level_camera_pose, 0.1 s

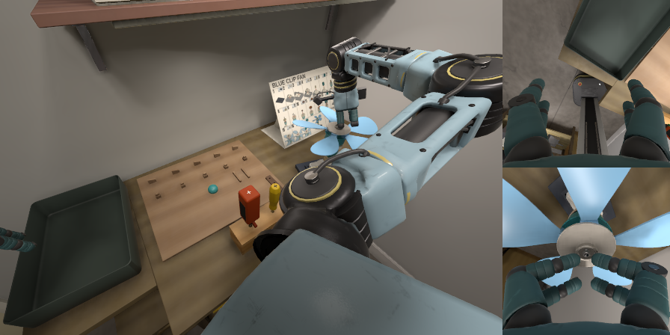R 315 366 556, 32 94 -7, 23 -1 97, 12, tips 19 -14 109, 19 14 109, -19 14 109, -19 -14 109. L -426 327 91, 0 100 0, 47 0 88, 112, tips 19 66 131, 19 -66 131, -19 -66 131, -19 66 131. Base. Head -62 45. Camera 1404, 0 71 71, 100 0 0
R579592389532594493523499597012t500500500i500500500m500500500r500500500 L393582273500600500547500588112t500500500i500500500m500500500r500500500 B500500500 E500500

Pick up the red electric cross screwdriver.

R579589389532594493523499597012m500499500r500501500
